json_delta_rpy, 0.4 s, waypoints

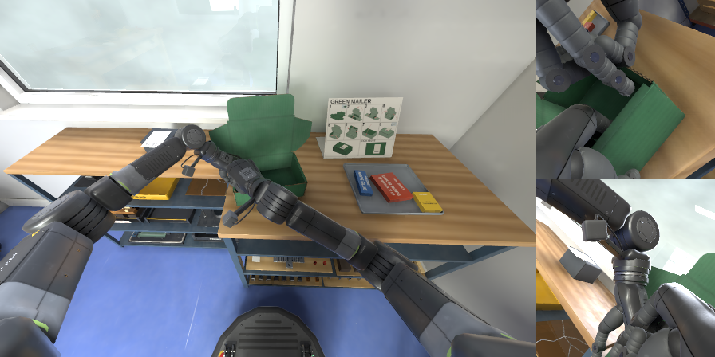R 501 111 102, 48 35 -81, 65 48 59, 0, tips 21 43 81, 20 34 118, 6 43 74, -10 40 66, -23 39 60. L 558 122 23, 10 -1 -99, 6 100 0, 13, tips 15 -34 123, 18 -63 124, 5 -62 124, -13 -64 121, -28 -63 109. Base. Head 0 42. Camera 126 1 519, 68 0 -74, 0 -100 0

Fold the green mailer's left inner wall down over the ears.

{"right": {"position": {"x": -3.9, "y": -9.6, "z": 5.5}, "rotation": {"roll": -0.1, "pitch": 0.0, "yaw": 3.8}, "thumb": {"thumb_x": 1.0, "thumb_y": 2.2, "thumb_z": -0.4}, "index": {"index_x": -2.5, "index_y": 13.8, "index_z": 7.0}, "middle": {"middle_x": -0.1, "middle_y": -0.5, "middle_z": 0.5}, "ring": {"ring_x": 0.0, "ring_y": 0.0, "ring_z": -0.1}, "little": {"little_x": 0.0, "little_y": 0.1, "little_z": 0.3}}, "left": {"position": {"x": -2.1, "y": -0.4, "z": 13.6}, "rotation": {"roll": -0.1, "pitch": 0.1, "yaw": 2.3}, "grip": 0.29, "thumb": {"thumb_x": 1.0, "thumb_y": 11.9, "thumb_z": 0.3}, "index": {"index_x": 1.0, "index_y": -10.5, "index_z": 1.0}, "middle": {"middle_x": 0.0, "middle_y": -8.3, "middle_z": 0.5}, "ring": {"ring_x": 0.0, "ring_y": -8.5, "ring_z": 0.0}, "little": {"little_x": 0.0, "little_y": -10.5, "little_z": 0.5}}, "base": {"forward": 0.0, "left": 0.1, "turn_left": 0.0}}
